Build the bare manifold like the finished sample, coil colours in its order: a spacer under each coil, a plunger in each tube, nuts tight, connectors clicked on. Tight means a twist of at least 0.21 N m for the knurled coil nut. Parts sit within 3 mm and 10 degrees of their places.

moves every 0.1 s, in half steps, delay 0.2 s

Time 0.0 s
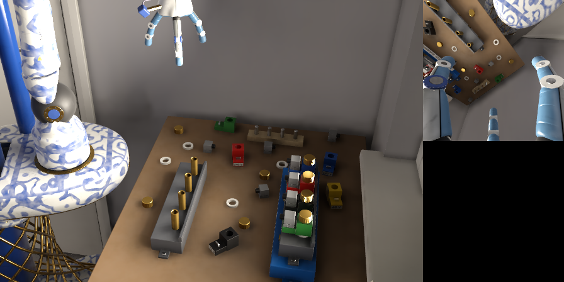C535 R477644560500600500488500599142t500418647i571541647m429541647e398588538

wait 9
R499500496500502500500
R499506480500508500500
R500514459500518500500
R501528438500530500500
R501544423500542500500
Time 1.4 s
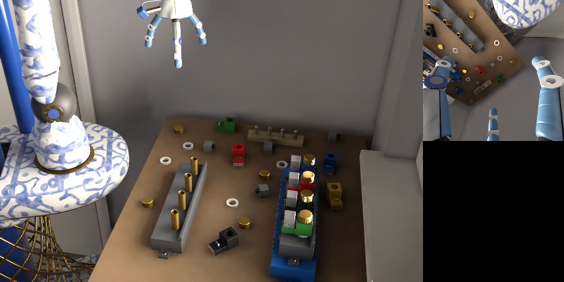C535 R477645557500600500492500600142t500418647i571541647m429541647e398588538

R499556418500550500500
R500562419500552500500
R499566422498552500500
R500566421498550500500
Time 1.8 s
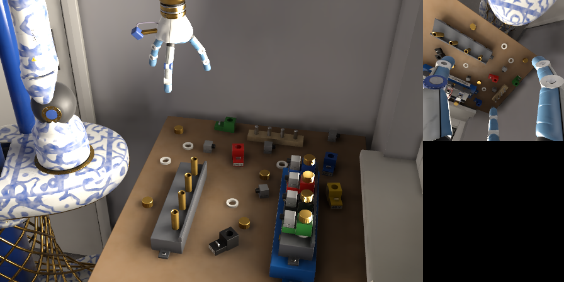C535 R477655541500600501523500597142t500418647i571541647m429541647e396588536

R500564421500548498500
R499558424500542498500
R499544438498532499500
R499528457498520500500
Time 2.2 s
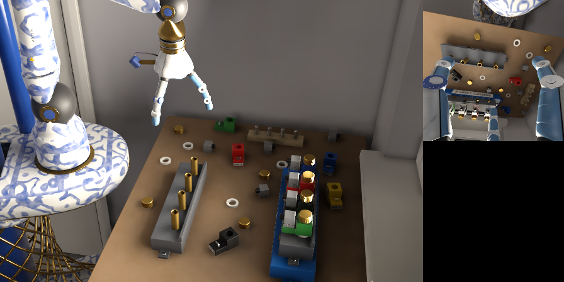C535 R477669524500600501556499583142t500418647i571541647m429541647e398588536

R500512477
hold
R500500500
hold
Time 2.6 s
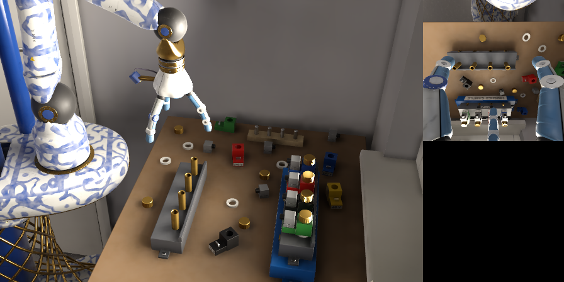C535 R477674516500600501566500575142t500418647i571541647m429541647e401588535

hold
R500490500e498490500
R500476500e500476500
R500460500e498462500
R500450500e498458500
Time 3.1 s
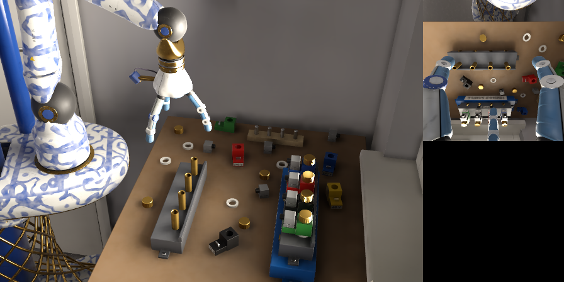C535 R477673516500600500566500575142t500418647i571541647m429541647e401588535

R500446500e496458501
R500454500e498458500
R500460500e500458500
R500460500e500458500
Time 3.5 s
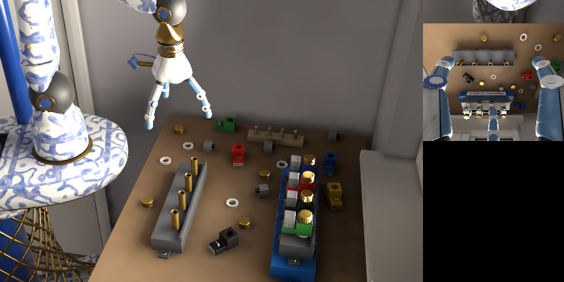C535 R477663516500600500566500575142t500418647i571541647m429541647e400579535

R500462500e502458500
R500472500e504460499
hold
hold
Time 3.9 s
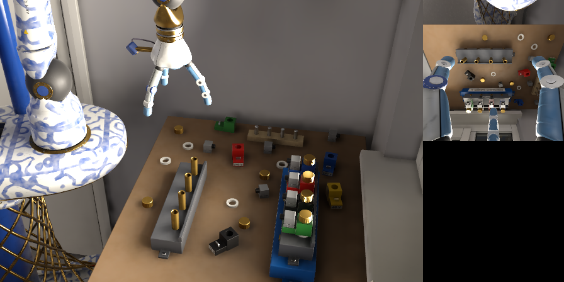C535 R477655516500600500566500575142t500418647i571541647m429541647e400570535

hold
hold
hold
B501502500
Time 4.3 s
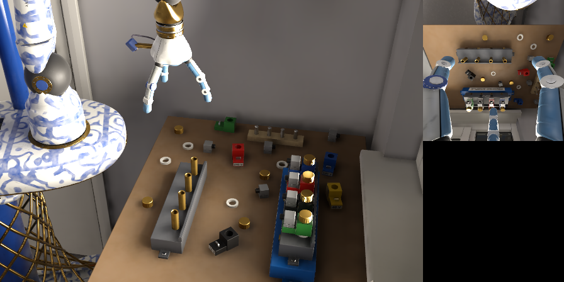C535 R477653516500600500566500575142t500418647i571541647m429541647e401568535

B504509500
B508519500
B509522500
B506515500
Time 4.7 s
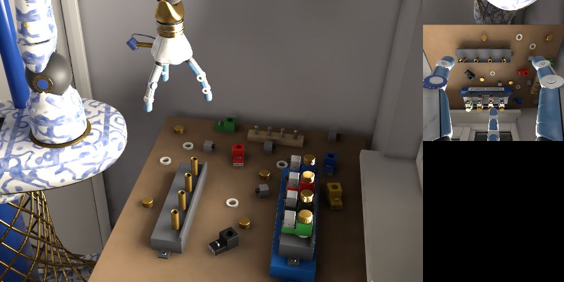C535 R477653518500600500566500575142t500418647i571541647m429541647e401568537

hold
hold
hold
hold
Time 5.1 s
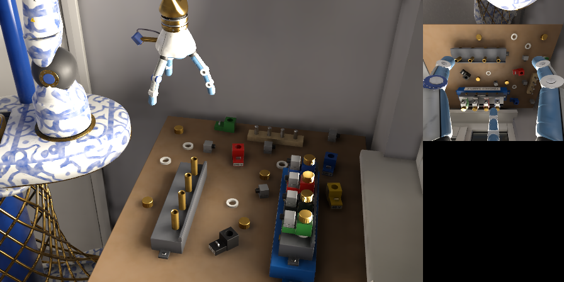C535 R479653524500600500566500575142t500418647i571541647m429541647e403568543

hold
hold
hold
R499504504500506500500t500501500i499500500m501500500
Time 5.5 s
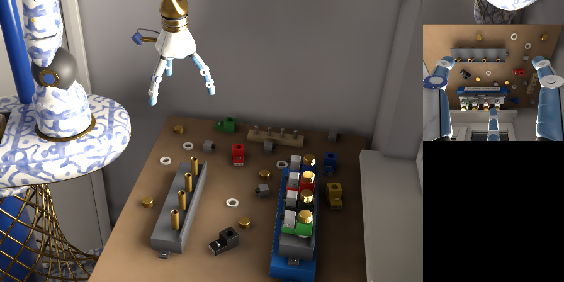C535 R479653524500600500566500575142t500418647i571541647m429541647e403568543

R498510507500510500500t500507500i494497500m506497500
R496512507500512500500t500512500i490494500m510494500
R496512509500512500500t500511500i490494500m510494500
R495518512500514500500t500509499i491495499m509495499
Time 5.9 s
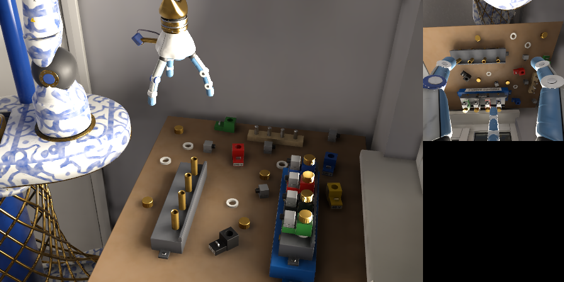C535 R478655525500600500570500572139t500422647i567539647m433539647e403568543

R493528514500516500500t500506500i491495500m509495500
R492534517500518500500t500505500i491494500m509494500
R492538518500518500500t500505500i490494500m510494500
R492538518500518500500t500507500i490494500m510494500
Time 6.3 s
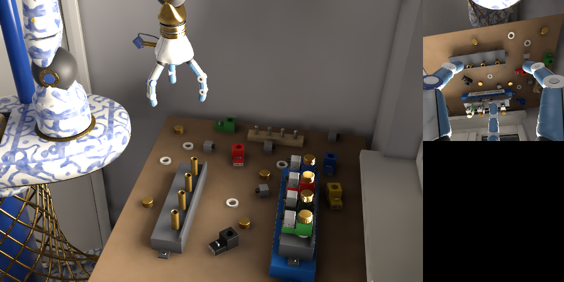C535 R477660528500600500577500564113t500434647i555532647m445532647e403568544

R492540518500516500500t500508500i490494500m510494500
R490540519500516500500t500508500i490494499m510494499
R490542519500516500500t500508500i490494495m510494495
R492542518502516500500t500508500i489494491m510494491
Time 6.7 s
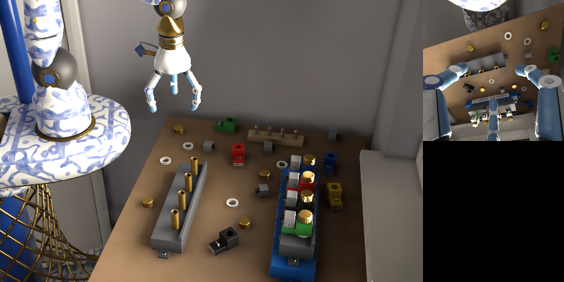C535 R475668532499600500585501553090t500442647i544525647m456525647e404568544

R492544518502516500500t500509500i489494487m511494487
R490542519500516498500t500510497i490494490m510494490
R490542519500516498500t500512492i496498494m504498494
R490544519500516500500t500512489i497498498m504498498
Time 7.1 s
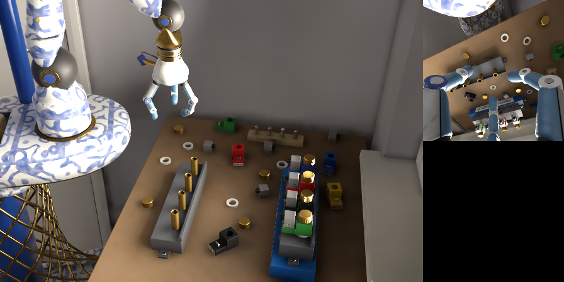C535 R474678536499600500590500543061t500453647i529517636m470517636e407568544

R492544518500514500500t500512489i498499500
R493542520500514500500t500510495i497498499m503498499
R491542521502514500500t500507500i489494494m511494494
R492544518502514500500t500496502i499500500m501500500
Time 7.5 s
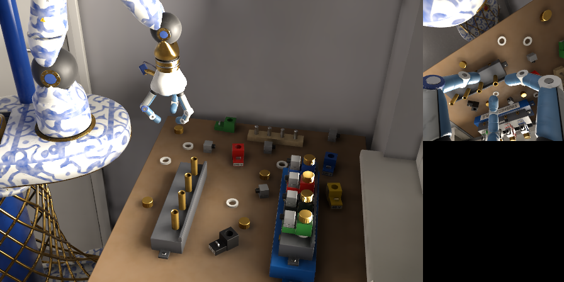C535 R472687540500600500595500532044t500468635i525515633m475514632e412568545

R492544517500514500500t500498498
R492542518500514500500t500500497m495503503
R490544519500514498500t500503497
R490544519500514498500t500505497i492495496m508495496
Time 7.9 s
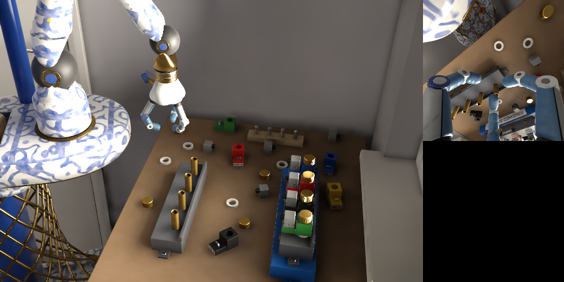C535 R470697544499600500598501522040t500469634i522513632m478513632e419570546

R490544519502514500500t500499499i501500500m499500500
R492542518502512500500t500501500
R492542518500512500500
R490542519500512500500t500501501
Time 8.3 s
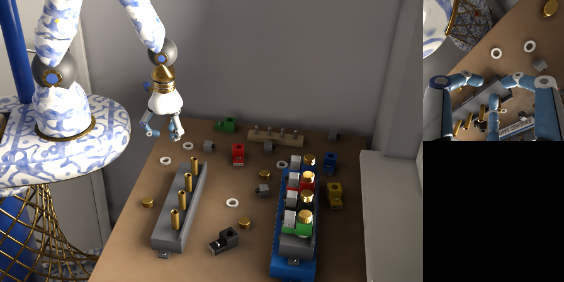C535 R468706548500600500599500512035t500472632i521512631m479512631e427572548

R492542518500512500500
R492538517502510500500
R494534516502508500500
R495526512500506498500
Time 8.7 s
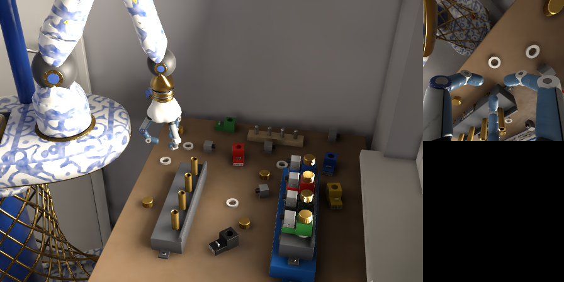C535 R467716552499600500600501503040t500472633i524514632m476514632e437576551

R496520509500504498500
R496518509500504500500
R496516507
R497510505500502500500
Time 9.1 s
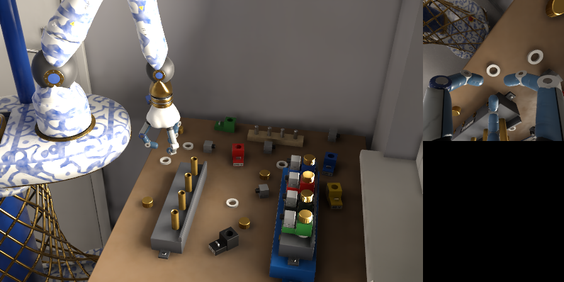C535 R466721555500600500600500499040t500472633i524514632m476514632e443579553

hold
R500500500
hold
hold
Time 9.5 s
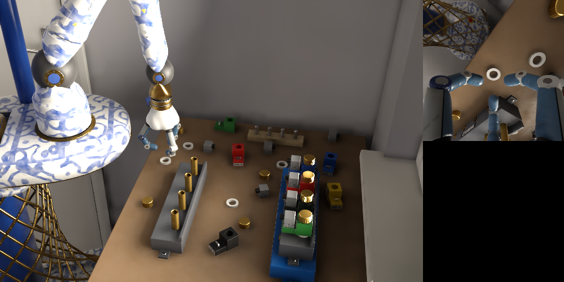C535 R465723555500600500600500497040t500472633i524514632m476514632e445581555

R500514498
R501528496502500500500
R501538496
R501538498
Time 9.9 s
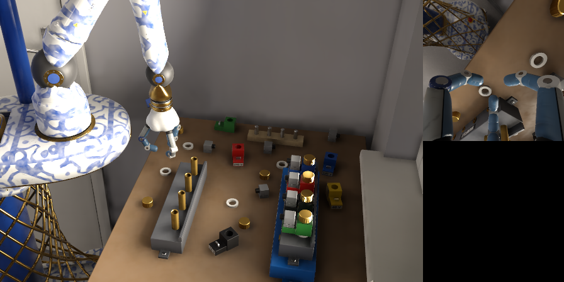C535 R465725555500600500600500497040t500472633i524514632m476514632e446582554

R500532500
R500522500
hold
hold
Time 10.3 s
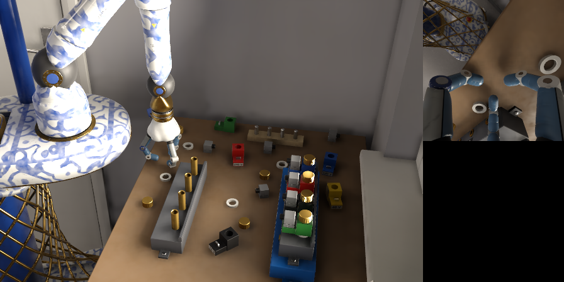C535 R465732555500600500600500497040t500472633i524514632m476514632e455588553

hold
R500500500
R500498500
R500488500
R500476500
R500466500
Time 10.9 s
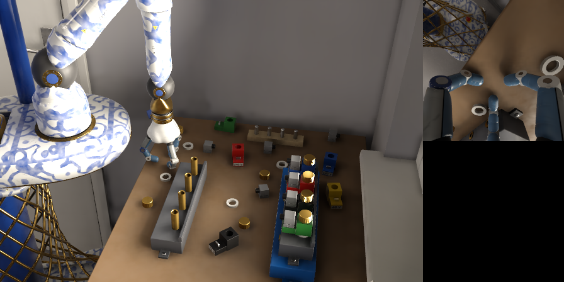C535 R465733555500600500600500497040t500472633i524514632m476514632e456589553

R500460500
R500466498
R500476498
R500488500
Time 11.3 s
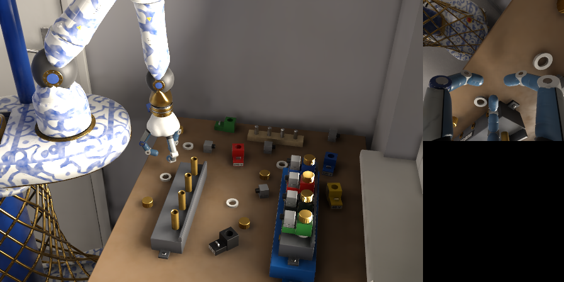C535 R465727555500600501600500497040t500472633i524514632m476514632e449584553

hold
hold
hold
R499496482500510500500t500498500i501501501m499501501
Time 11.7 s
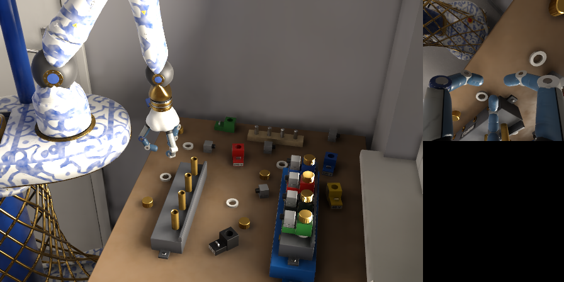C535 R465723555500600500600500497040t500472633i524514632m476514632e446581553

R500492459500522500500
R500490436500536500500i501501500
R500490428498544500500
R501500438498536500500
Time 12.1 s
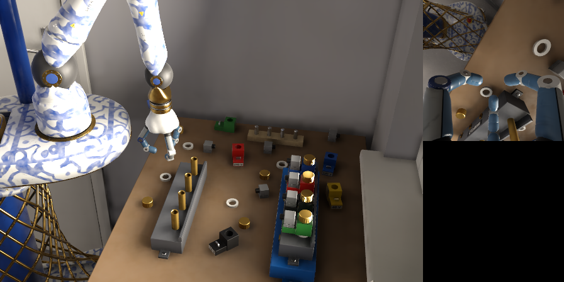C535 R465722549500600501599500486042t500471633i525514633m475515633e445580550

R499512457500524500500
R500512477500512500500
R500504492
hold
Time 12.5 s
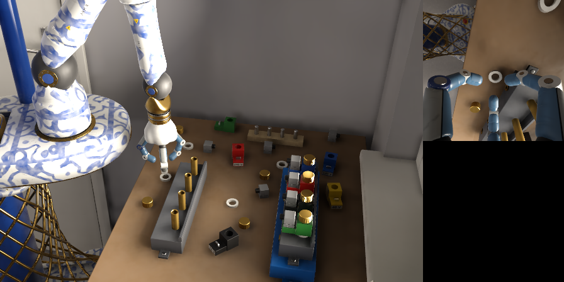C535 R465723537500600501593500464043t500470633i525515632m475515633e445581542

hold
R500524500
R500546500
R502548500
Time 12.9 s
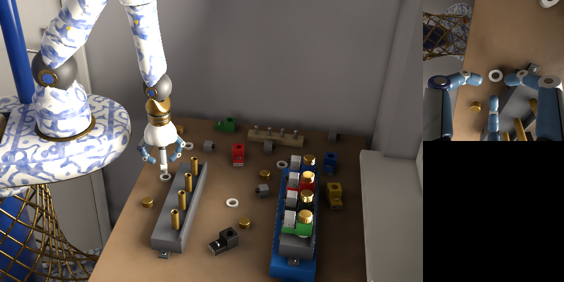C535 R465724537500600500593500463043t500470633i525515632m475515633e446581541

R500536500
R500520500
hold
hold
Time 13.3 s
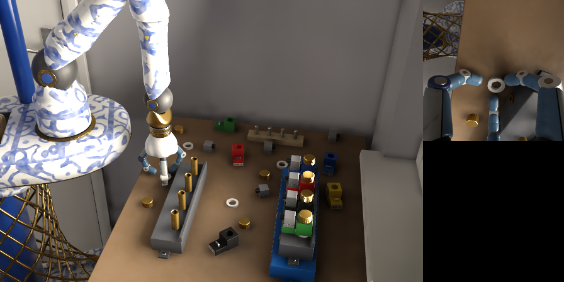C535 R465733537500600500593500463043t500470633i525515632m475515633e456588538

hold
Rt500506500i496497500m505497500
hold
hold
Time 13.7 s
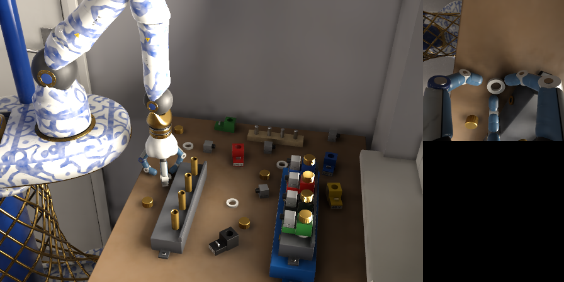C535 R465733537500600500593500463043t500471633i525515632m475515633e456589538

Rt500503500i496498500m505497500
Rt500503500i496498500m505497500
Ri496498500m505497500
Rt500503500i499500500m501500500
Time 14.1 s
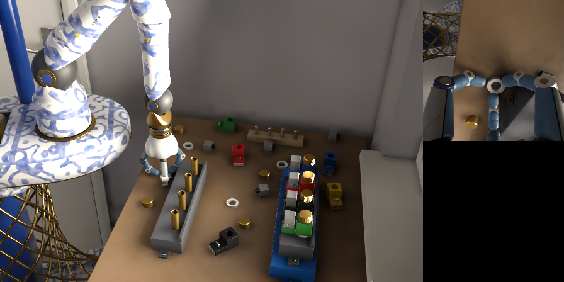C535 R465733537500600500593500463030t500477633i521512633m481511633e456589538

Rt500504500i500501500m500500499
Rt500504500
Rt500504500
Rt500504500
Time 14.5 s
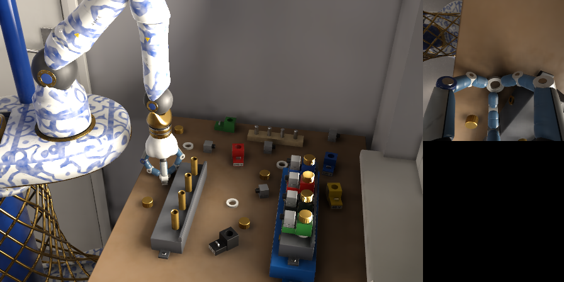C535 R465733537500600500593500463027t500481633i520511633m481510633e456589538

Rt500500499i497498498m503499498
Rt500501498i494496497m506497497
R500502500
R500486500
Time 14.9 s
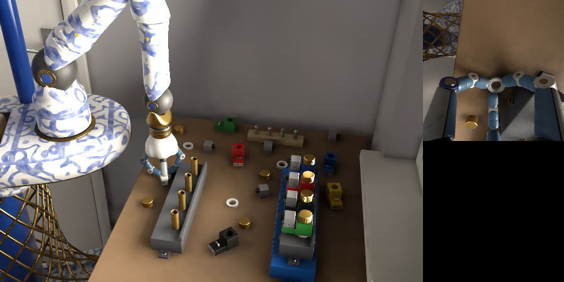C535 R465733537500600500593500463026t500483633i521512633m481510633e456589538

R498462500i494498497
R500430500
R504402499498498500500
R509384496498496500500
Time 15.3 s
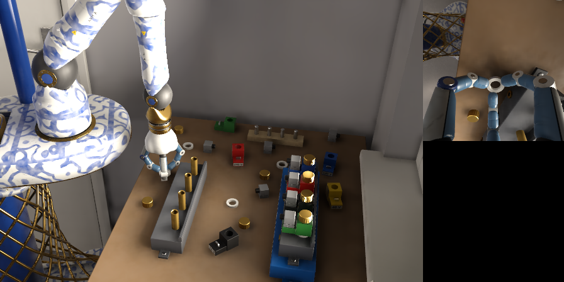C535 R465728537500600500593500463026t500482632i521511633m481510633e453586539

R517380494500494502500
R532394488500492502500
R547424482499490502500
R562474476499488502500
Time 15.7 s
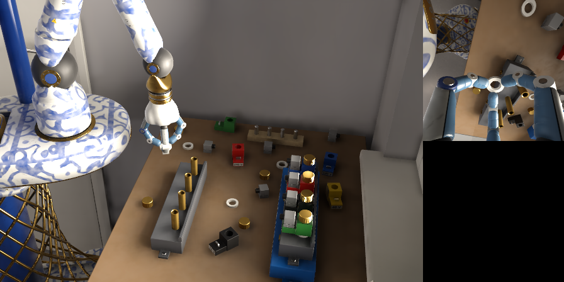C535 R468703536501600500594499467026t500482632i520511633m482510633e428572545

R573526471500486502500
R566556475500486500500
R545554482500488498500
R525536492500492498500
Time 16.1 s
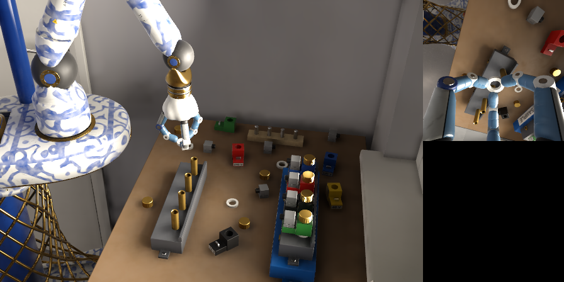C535 R481701531499600500597501476026t500482632i520511633m482510633e430573544

R509516496
hold
R500500500
hold
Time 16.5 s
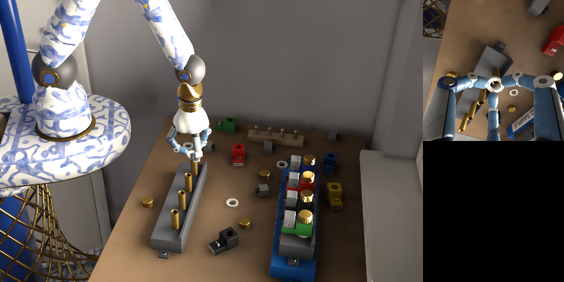C535 R486708529499600500598501480026t500482632i520511633m482510633e441578543

R502502500
R503506497500500498500
R505510497
R504510499
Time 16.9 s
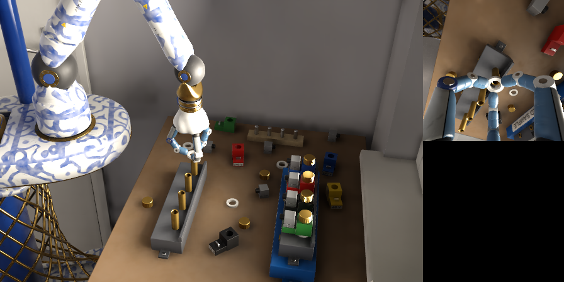C535 R486708529500600500598500480026t500482632i520511633m482510633e441578543

R502510500
R500510500
hold
R500502500
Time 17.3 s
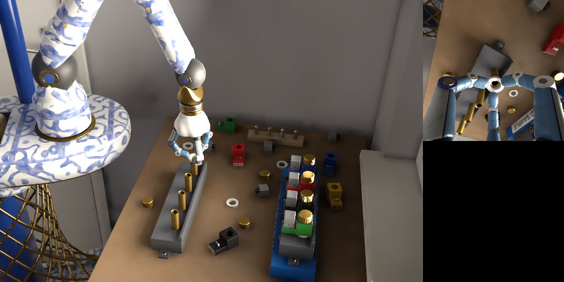C535 R487711529501600500598499480026t500482632i520511633m482510633e443579543

hold
R500500500
hold
R500512500
R500530500
R500542500
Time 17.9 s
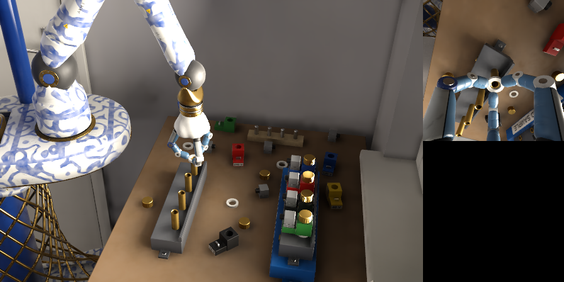C535 R487711529501600500598499480026t500482632i520511633m482510633e444580542

R500542500
R500530500
R500514500
hold
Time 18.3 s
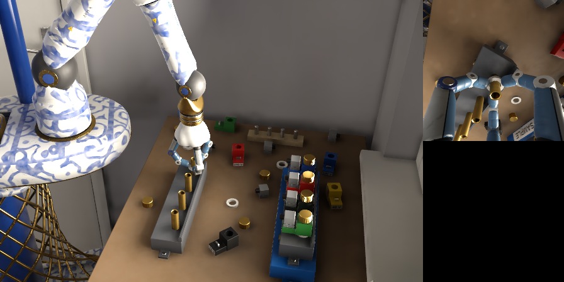C535 R487719529500600500598499480026t500482632i520511633m482510633e450584541

hold
Rt500502499i496498498m504498498
Rt500501499i499499499m501499499
Rt500499500i501500500m499500500
Rt500498500i501501500m499501500
Rt500497500i502502500m498501500
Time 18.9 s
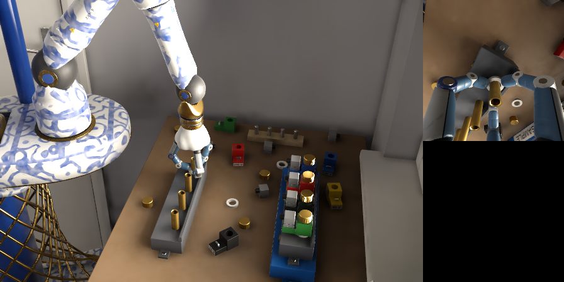C535 R487721529501600500598499480026t500481632i520511633m482510633e451585541

Rt500493500i505503500m495503500
Rt500493500m495503500
Rt500494500i502501500m496503500
hold
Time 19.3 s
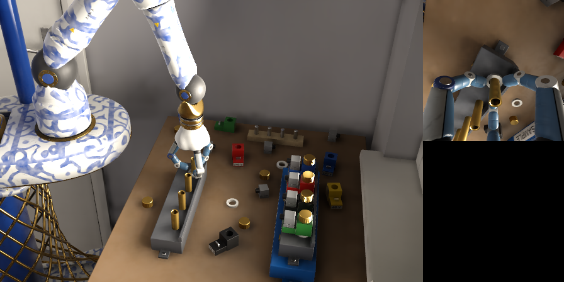C535 R487721529501600500598499480034t500477632i523513633m479512633e451585541

hold
hold
hold
R500480500
R500460500
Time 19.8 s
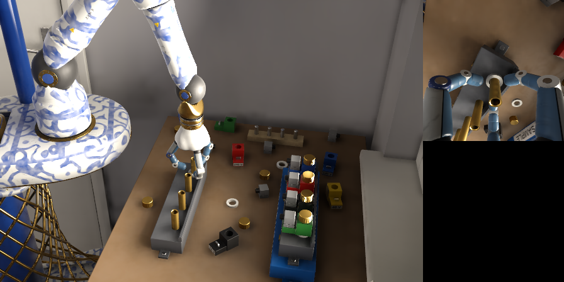C535 R487721529501600500598499480040t500472632i525514632m476514633e451585541

R498448500
R500450506
R496466526
R493484553
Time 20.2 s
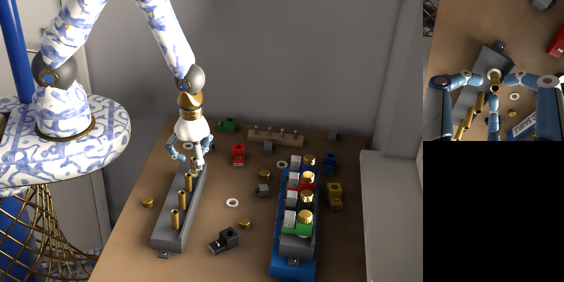C535 R487712529501600500598499480040t500472632i525514632m476514633e446581542

R490502583
R488516604
R486528613
R486536613
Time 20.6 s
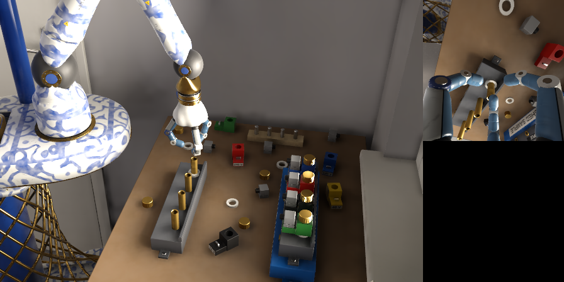C535 R485710542501600499598499480040t500472632i524514632m476514633e441578548

R486540605
R487542594502500501500
R490538573
R494530547
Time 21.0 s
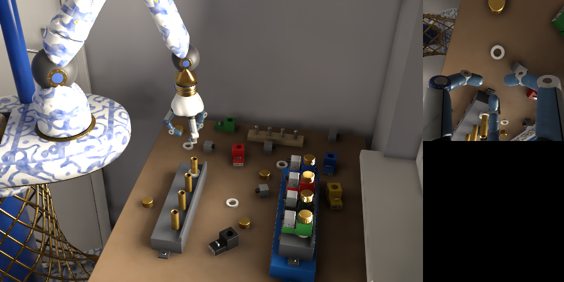C535 R482719568500600499598500480040t500472632i524514632m476514633e446583564

R497516521
R500504506
hold
hold
